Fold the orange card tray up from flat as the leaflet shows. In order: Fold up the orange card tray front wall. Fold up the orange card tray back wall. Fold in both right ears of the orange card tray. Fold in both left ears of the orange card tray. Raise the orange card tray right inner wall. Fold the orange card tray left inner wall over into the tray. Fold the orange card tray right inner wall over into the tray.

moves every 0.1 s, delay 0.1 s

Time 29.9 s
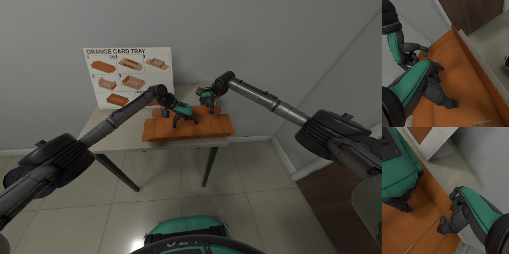C550 R522616377508599487456515588029t516517606i516578609m506544575r490541566l478539560e584560298 L496620357500600501403500478067t517508623i515396624m506457575r490460566l479461560e429569284

R502500480502500501500i501496498
R502505481502500501500i501495498 Lt500500499
R502509482501500501500
R501510486500500501500i501494499
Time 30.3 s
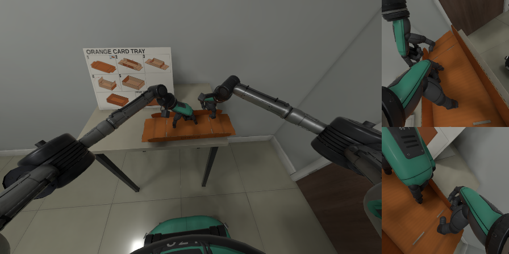C550 R523615369506599491456511589029t516517606i516579608m506544575r490541566l478539560e593561293 L496620357500600501403500477067t517508623i515396624m506457575r490460566l479461560e428569284

hold
Lt501499501i501512503
hold
hold
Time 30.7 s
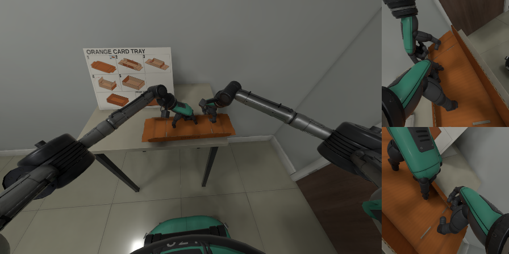C550 R524617365505600491456510589027t516517606i516576607m506544575r490541566l478539560e595562291 L496620357500600501403500477067t516509622i515396624m506457575r490460566l479461560e428569284

Ri500497500
hold
hold
Ri500498500 Li501512503
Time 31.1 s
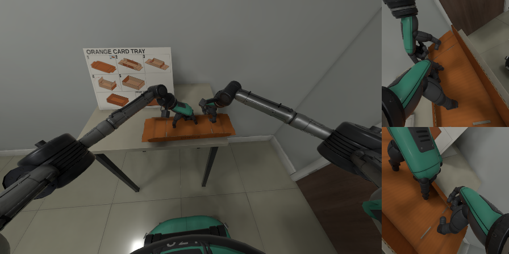C550 R524617365505599491456510589027t516517606i516576607m506544575r490541566l478539560e595562291 L496620357500600501403500477067t516508623i515396624m506457575r490460566l479461560e428569284

hold
hold
hold
hold
Ri500499500
hold
hold
hold
hold
hold
hold
Ri500500501 Lt499500500
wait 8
Ri500500501
R500502501t499499501i499502501
R500492504t499493507i498509508
R500479506t499489514i498517517
R504473502500501501500t499486516i499517516
R509474495501502503500t500489511i501508509 Li501512503
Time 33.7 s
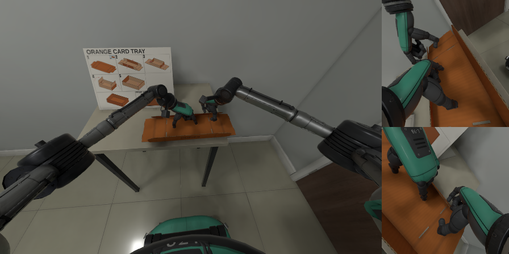C550 R524612366505599491456510589038t516511614i514586617m506544575r490541566l478539560e595561292 L496620357500600501403500477067t516508623i515396624m506457575r490460566l479461560e428569284

R515482486501504505500t503494504i502501502
R519490480501505506500t501498501i501498501
R520494477502506507500i500498500
R520497476502506507500t498499500e531489471
